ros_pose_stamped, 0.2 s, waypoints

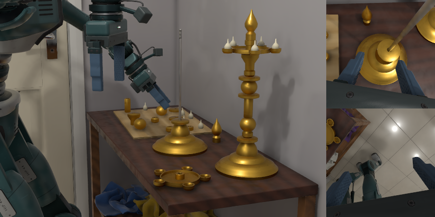R 300 -389 1020, 1 0 -100, -33 -94 -1, 110. L 451 125 860, 64 -8 -77, -11 -99 2, 58. Base. Camera 341 -1462 1199, 6 97 -22, 100 -7 0
right_pose: {position: {x: 0.3005, y: -0.3892, z: 1.0199}, orientation: {x: -0.986, y: 0.168, z: -0.002, w: 0.003}}
right_gripper: {position: 0.1100}
left_pose: {position: {x: 0.4507, y: 0.1253, z: 0.8598}, orientation: {x: 0.938, y: -0.048, z: 0.341, w: 0.026}}
left_gripper: {position: 0.0579}
base: {forward: 0.0000, left: 0.0000, turn_left: 0.000}

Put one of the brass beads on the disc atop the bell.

right_pose: {position: {x: 0.3006, y: -0.3889, z: 1.0200}, orientation: {x: -0.986, y: 0.168, z: -0.002, w: 0.002}}
left_pose: {position: {x: 0.4417, y: 0.1718, z: 0.8428}, orientation: {x: 0.939, y: 0.026, z: 0.342, w: -0.001}}
left_gripper: {position: 0.0433}
base: {forward: -0.0001, left: 0.0001, turn_left: 0.000}
